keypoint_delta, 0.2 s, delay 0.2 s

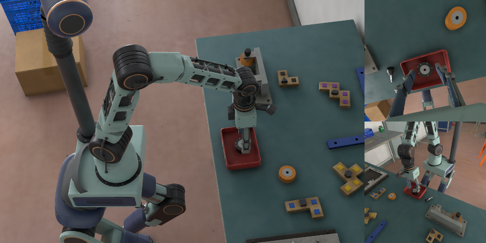R 80 1578 1110, 0 100 1, 9 1 -100, 65. Base. Camera 2455, -6 80 60, 100 7 0

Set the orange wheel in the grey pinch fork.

R566481446498501506499500493
